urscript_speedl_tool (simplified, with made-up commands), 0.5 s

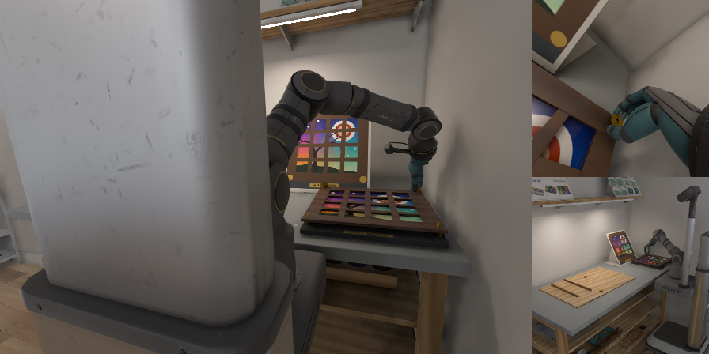R 430 225 755, 0 100 0, 54 0 84, 20, tips 13 24 104, 18 56 105, 3 57 105. Base. Camera 273, -1 22 98, 100 6 0

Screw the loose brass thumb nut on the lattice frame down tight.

speedl(in_tool([0.000, 0.002, 0.001, 0.00, 0.00, 0.60]), a=5)
rq_move(245)
set_thumb([0.002, 0.010, -0.005])
set_index([-0.001, -0.011, -0.004])
set_middle([0.000, -0.006, -0.002])
set_base([0.000, 0.000, 0.000])
